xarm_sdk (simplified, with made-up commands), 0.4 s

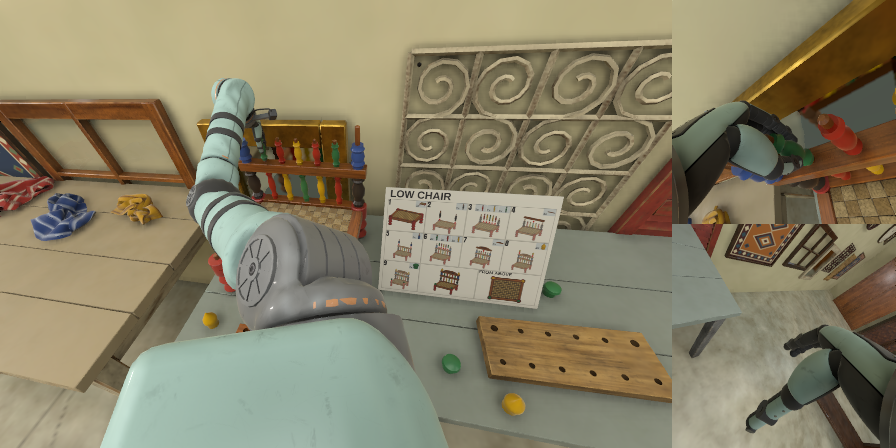R 534 -211 399, -1 0 -100, 100 0 -1, 81, tips 13 -10 103, 18 89 104, 3 90 105. L -90 858 328, 2 -1 -100, 4 -100 1, 12, tips 13 -26 104, 21 -51 106, 5 -51 105. Base. Head 81 43. Camera 41 85 711, 6 72 -69, 99 -15 -7
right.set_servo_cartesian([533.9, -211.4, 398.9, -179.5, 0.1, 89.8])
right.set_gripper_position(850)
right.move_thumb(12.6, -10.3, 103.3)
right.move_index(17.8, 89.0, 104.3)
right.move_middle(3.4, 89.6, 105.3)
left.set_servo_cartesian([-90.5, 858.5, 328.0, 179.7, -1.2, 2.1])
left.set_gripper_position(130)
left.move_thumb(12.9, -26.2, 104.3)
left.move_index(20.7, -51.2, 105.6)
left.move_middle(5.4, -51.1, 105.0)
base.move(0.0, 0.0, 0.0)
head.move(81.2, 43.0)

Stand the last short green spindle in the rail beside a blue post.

right.set_servo_cartesian([533.9, -211.5, 398.8, -179.5, 0.0, 89.8])
left.set_servo_cartesian([-90.2, 857.9, 318.8, 179.7, -1.3, 2.1])
left.set_gripper_position(0)
left.move_thumb(14.7, -40.7, 99.4)
left.move_index(18.6, -43.0, 102.6)
left.move_middle(5.2, -45.2, 102.5)
base.move(-0.2, 0.0, 0.0)
